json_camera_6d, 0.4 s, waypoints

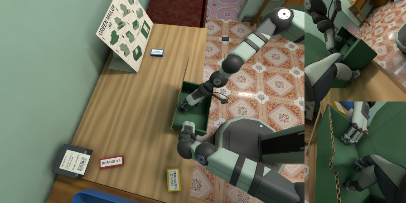R 199 26 733, 7 40 91, -92 37 -10, 49, tips 13 7 104, 17 70 105, 4 69 105, -11 71 103. L 170 145 682, 8 40 91, -26 89 -37, 4, tips 13 -38 103, 18 -54 105, 4 -55 105, -11 -56 102. Base. Camera 1510, -7 -40 -92
{"right": {"position": [0.199, 0.026, 0.733], "rotation": [0.380, 0.836, -0.396, -0.922, 0.374, -0.097], "gripper": 0.049, "thumb": [0.013, 0.007, 0.104], "index": [0.017, 0.070, 0.105], "middle": [0.004, 0.069, 0.105], "ring": [-0.011, 0.071, 0.103]}, "left": {"position": [0.170, 0.145, 0.682], "rotation": [0.963, 0.207, -0.173, -0.259, 0.893, -0.368], "gripper": 0.004, "thumb": [0.013, -0.038, 0.103], "index": [0.018, -0.054, 0.105], "middle": [0.004, -0.055, 0.105], "ring": [-0.011, -0.056, 0.102]}, "base": [0.000, 0.000, 0.000]}

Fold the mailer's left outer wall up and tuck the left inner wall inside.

{"right": {"position": [0.201, 0.026, 0.736], "rotation": [0.387, 0.835, -0.392, -0.920, 0.380, -0.098], "gripper": 0.048, "thumb": [0.013, 0.010, 0.105], "index": [0.017, 0.069, 0.105], "middle": [0.003, 0.070, 0.105], "ring": [-0.011, 0.072, 0.103]}, "left": {"position": [0.172, 0.145, 0.681], "rotation": [0.963, 0.205, -0.173, -0.256, 0.893, -0.369], "gripper": 0.000, "thumb": [0.017, -0.062, 0.089], "index": [0.017, -0.041, 0.100], "middle": [0.004, -0.047, 0.102], "ring": [-0.010, -0.053, 0.101]}, "base": [0.014, 0.006, 0.003]}
